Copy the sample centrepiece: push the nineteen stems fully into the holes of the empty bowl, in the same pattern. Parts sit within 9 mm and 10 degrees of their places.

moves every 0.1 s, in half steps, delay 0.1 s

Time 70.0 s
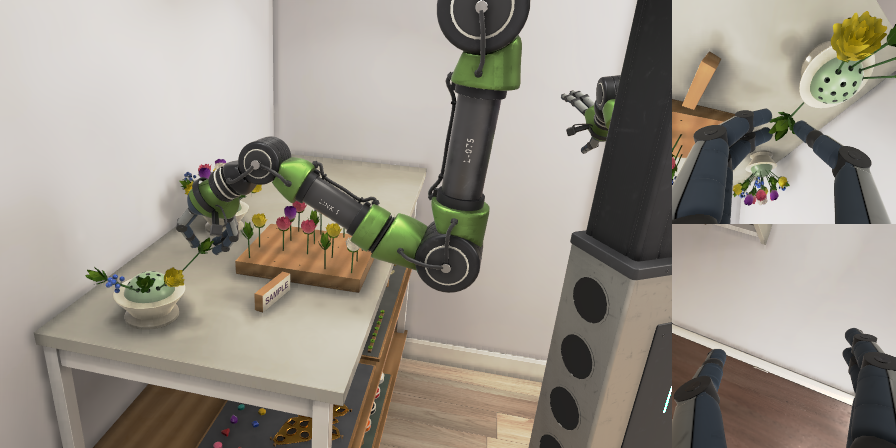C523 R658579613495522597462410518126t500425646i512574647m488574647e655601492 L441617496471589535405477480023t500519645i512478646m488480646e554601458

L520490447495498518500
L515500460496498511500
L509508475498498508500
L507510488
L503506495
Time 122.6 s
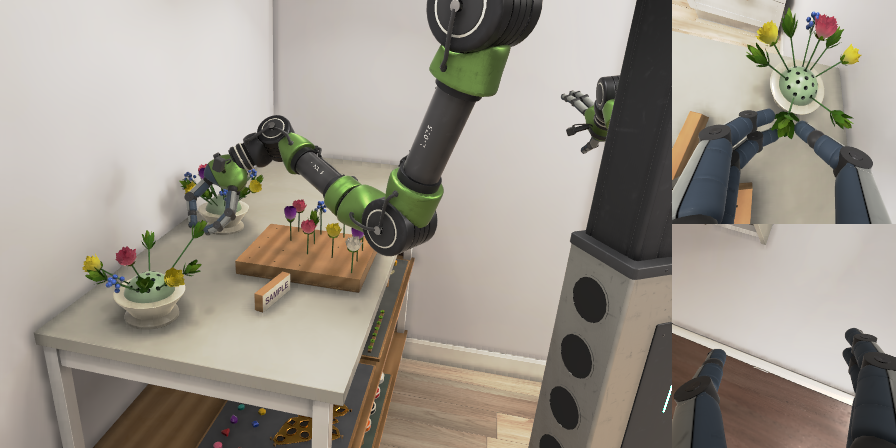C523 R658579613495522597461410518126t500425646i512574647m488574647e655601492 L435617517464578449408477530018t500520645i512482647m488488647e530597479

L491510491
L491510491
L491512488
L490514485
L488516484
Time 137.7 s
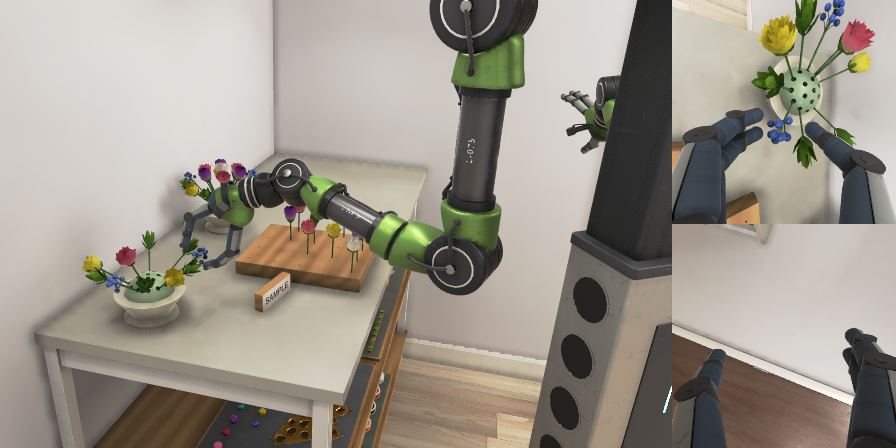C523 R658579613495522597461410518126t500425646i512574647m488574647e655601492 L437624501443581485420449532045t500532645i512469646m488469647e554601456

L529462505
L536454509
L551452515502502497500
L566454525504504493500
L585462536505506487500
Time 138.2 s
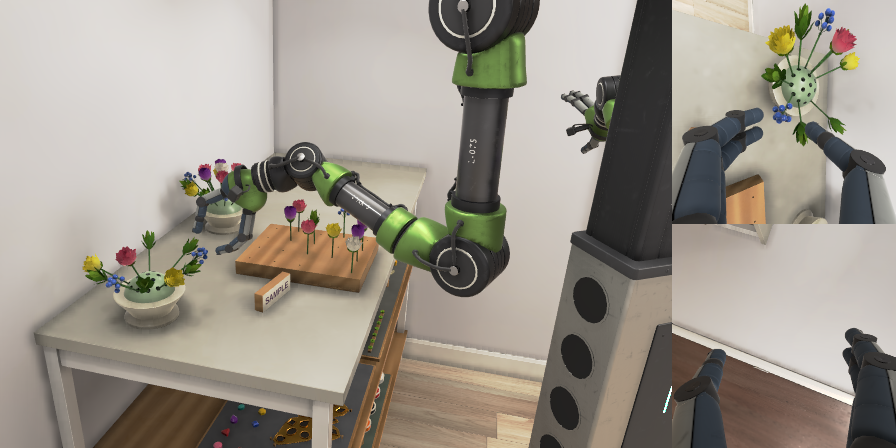C523 R658579613495522597461410518126t500425646i512574647m488574647e655601492 L446615504444582487420450533045t500532645i512469646m488469647e557601454

L600474546507510483500
L608484553509512480500
L611492555510514478500
L613498556511514476500
L612502558511514476500
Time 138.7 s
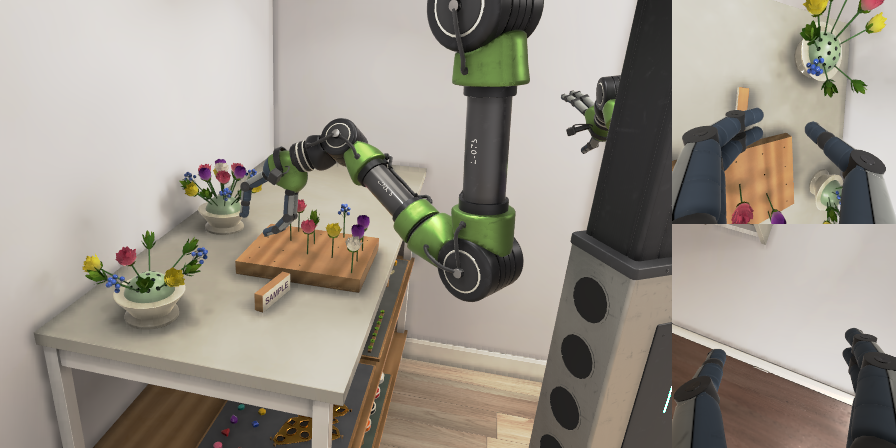C523 R658579613495522597462410518126t500425646i512574647m488574647e655601492 L469611516455589497417459537045t500532645i512469646m488469647e559600448

L611508560511514476500
L611510560511514476500
L611512560512514475500
L609516559512514475500
L603518557512514475500
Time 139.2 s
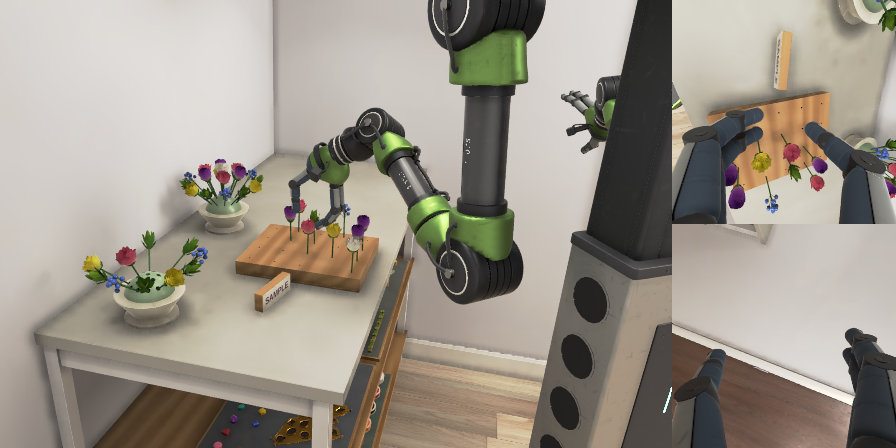C523 R658579613495522597462410518126t500425646i512574647m488574647e655601492 L492613528470595507415470543045t500532645i512469646m488469647e557600445

L597518556511514476500
L585518549511512481500
L575520542510510483500
L561522534508508486500
L548522529505506487500
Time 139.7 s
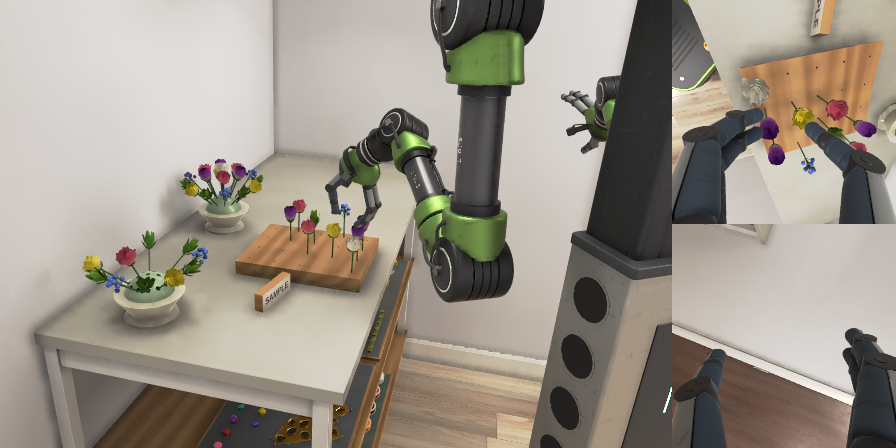C523 R658579613495522597462410518126t500425646i512574647m488574647e655601492 L513618541486598517415480549045t500532645i512469646m488469647e553600445

L530528521503504490500
L513534514
L504536509
L500534504
L499524502
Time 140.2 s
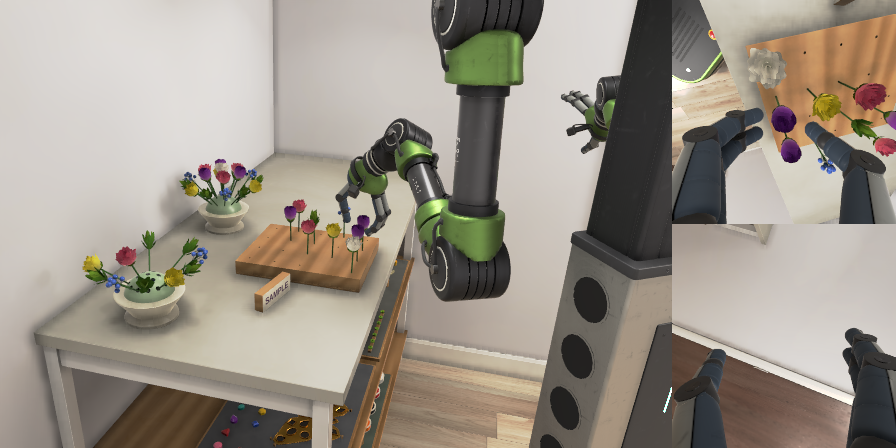C523 R658579613495522597462410518126t500425646i512574647m488574647e655601492 L517625544491598518415483550045t500532645i512469646m488469647e553600445

L498512499
hold
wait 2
Lt500495500i500505500m500505500
hold
Lt500495500m500505500
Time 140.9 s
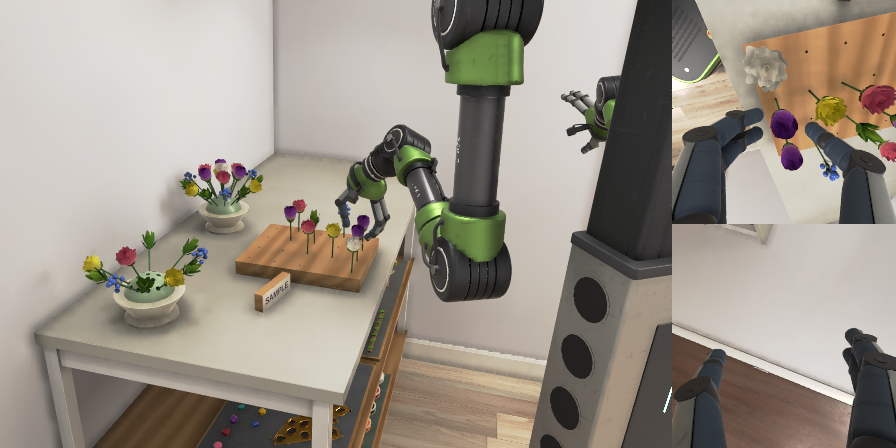C523 R658579613495522597462410518126t500425646i512574647m488574647e655601492 L517627545491598518415483550042t500530645i512471646m488471647e553600444

Lt500495500i500505500m500505500
Lt500495500i500505500m500505500
Lt500495500m500505500
Lt500495500i500505500m500505500
Lt500495500i500505500m500505500
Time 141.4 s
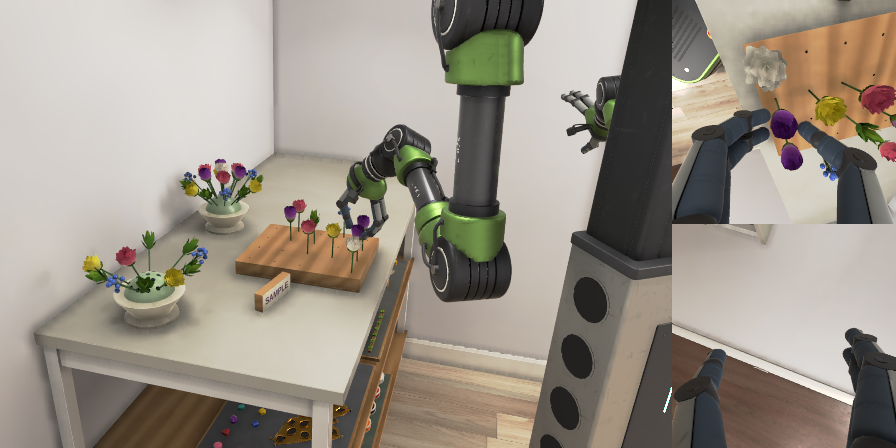C523 R658579613495522597462410518126t500425646i512574647m488574647e655601492 L517627545491598518415483550027t500523645i512478646m488478647e553600444

Lt500495500m500505500
Lt500495500i500505500m500505500
Lt500501500i500499500m500502500
Lt500497499i500503499m500502499
Lt500493497i500505498m500504498
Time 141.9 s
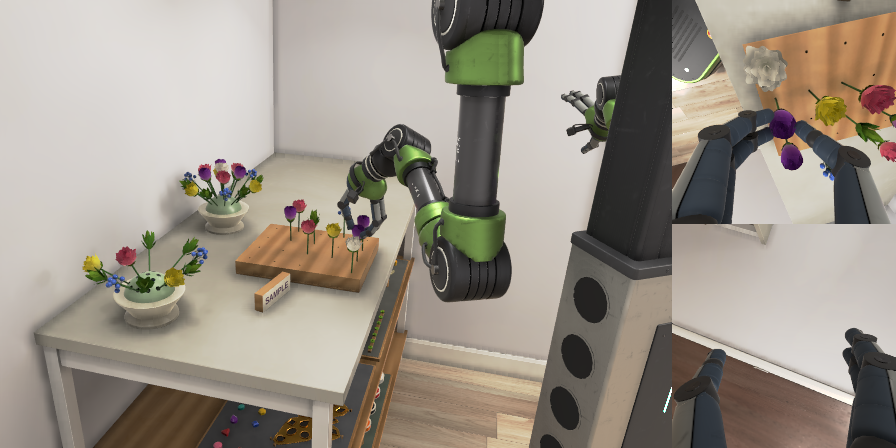C523 R658579613495522597462410518126t500425646i512574647m488574647e655601492 L517627545491598518415483550022t500520646i512481647m488482647e553600444

hold
L501494498m500505499
L501478498i500506498
L501460498
L499446497m500505498
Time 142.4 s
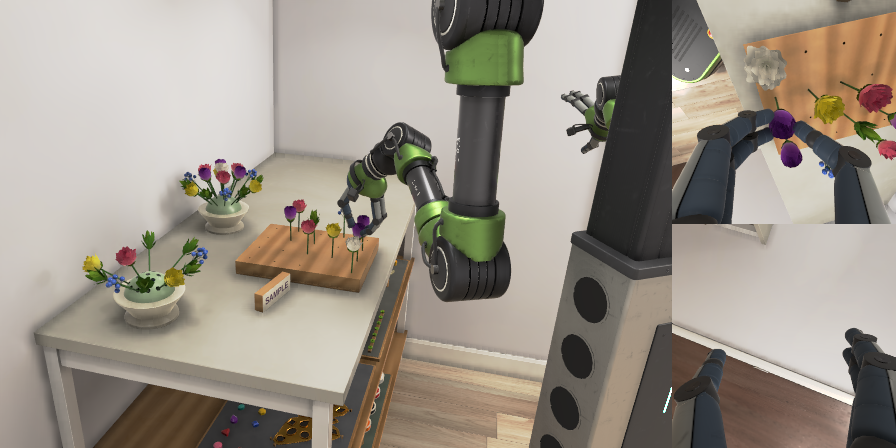C523 R658579613495522597462410518126t500425646i512574647m488574647e655601492 L517624545491598518415483550020t500519645i512481646m488483647e553600445

L496442495502500501500
L483444489503498502500
L468450475505492503500
L445452458507486504500
L425452445510480503500
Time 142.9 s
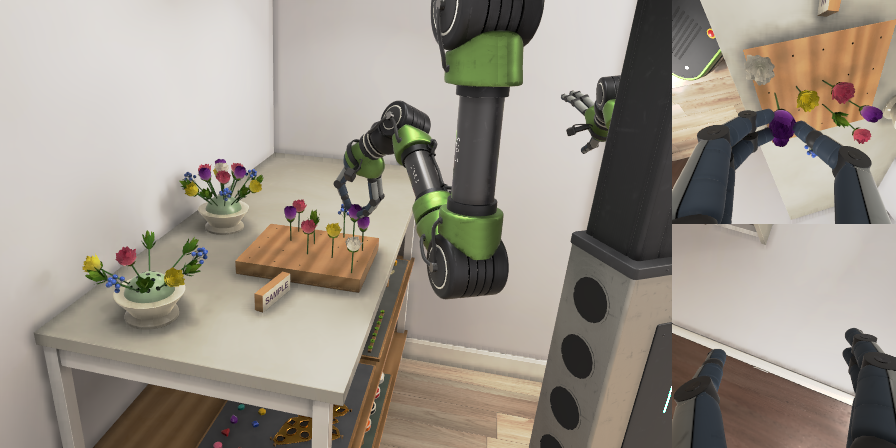C523 R658579613495522597462410518126t500425646i512574647m488574647e655601492 L512612541489597521414480546019t500519645i512481646m488483646e553600447

L411450434511478504500
L402452429513476505500
L398454427512474507500
L399456426512474507500
L398458425512474507500
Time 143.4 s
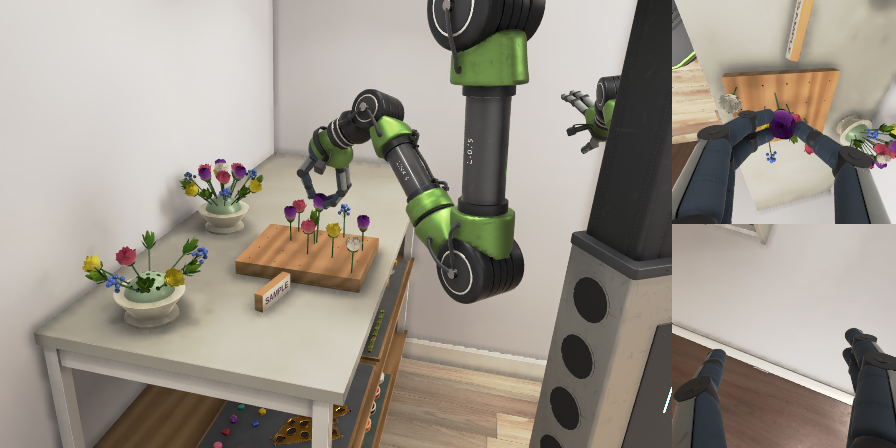C523 R658579613495522597462410518126t500425646i512574647m488574647e655601492 L492603528482595526408475530019t500519645i512481646m488483646e558600446

L398460425512474507500
L395464426512474507500
L395466426512474507500
L394468423512472507500
L396470424514472508500
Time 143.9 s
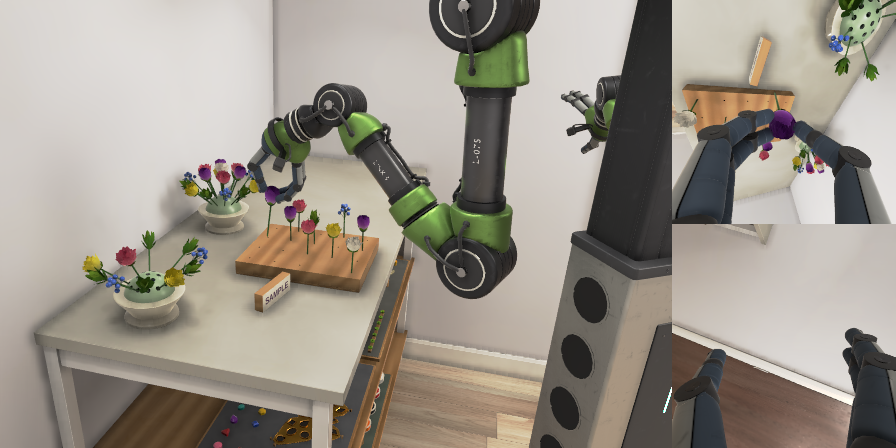C523 R658579613495522597462410518126t500425646i512574647m488574647e655601492 L467594511472591532405468506019t500519645i512481646m488483646e557601454

L394474423514472508500
L394478423514472508500
L394484423512472507500
L396492424513472505500
L398506427513474505500
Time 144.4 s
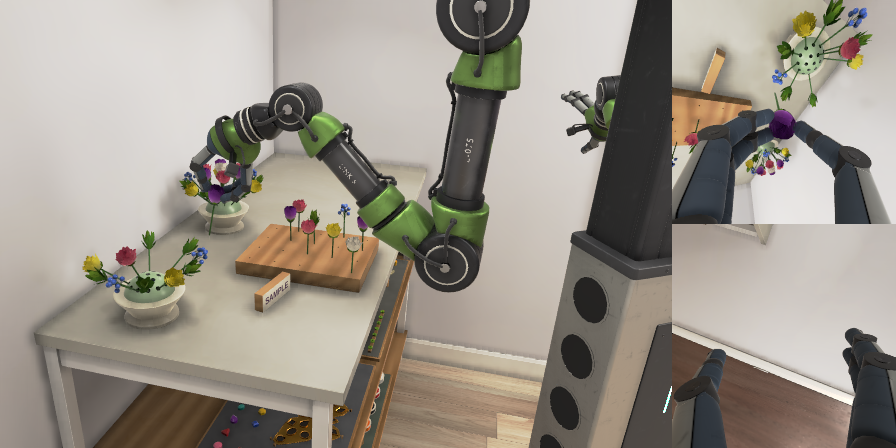C523 R658579613495522597462410518126t500425646i512574647m488574647e655601492 L445590496462586534408465485019t500519645i512481646m488483646e549601459

L407518432512476507500
L427536446509480505500
L449548460507486504500
L470554476503492504500
L486552488501496503500
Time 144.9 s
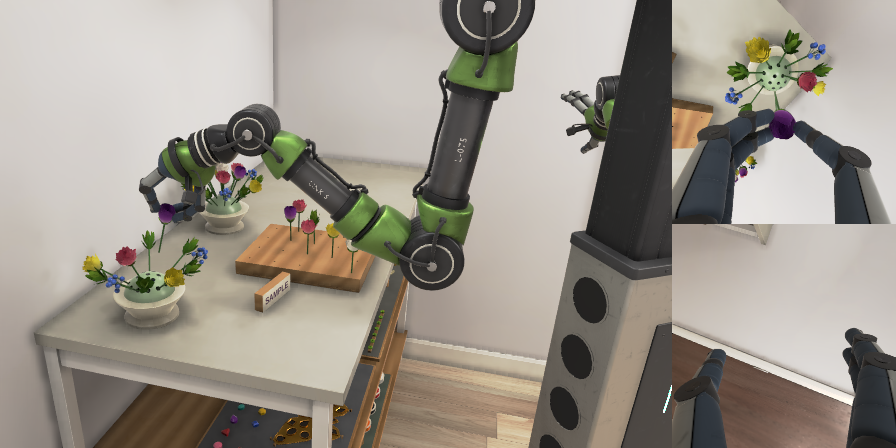C523 R658579613495522597461410518126t500425646i512574647m488574647e655601492 L427597483454582534412464468019t500519645i512481646m488483646e542601460

L497542494
L502532497
hold
hold
L501500498
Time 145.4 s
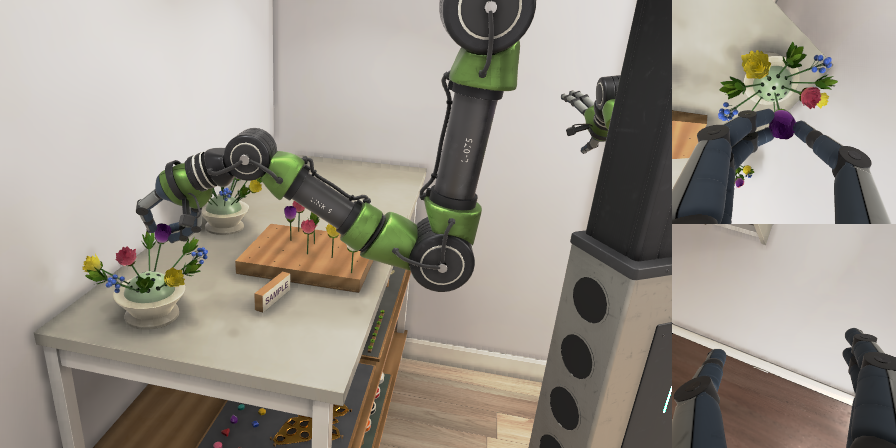C523 R658579613495522597461410518126t500425646i512574647m488574647e655601492 L426604483453582534413463468019t500519645i512481646m488483646e545601459

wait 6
L500506500
L498516499
L497522501
L496522503
L495518504
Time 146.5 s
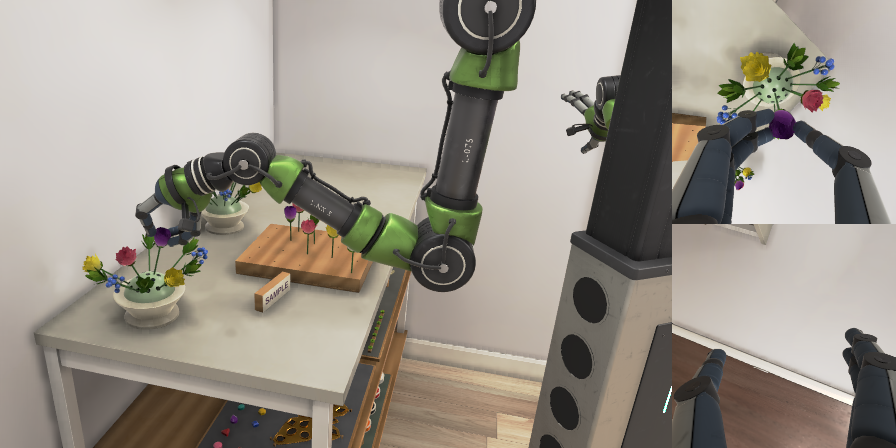C523 R658579613495522597461410518126t500425646i512574647m488574647e655601492 L425607483453582534413463468019t500519645i512481646m488483646e546601459

L495516504
L495516504
L495518504
L494522506
L495522504
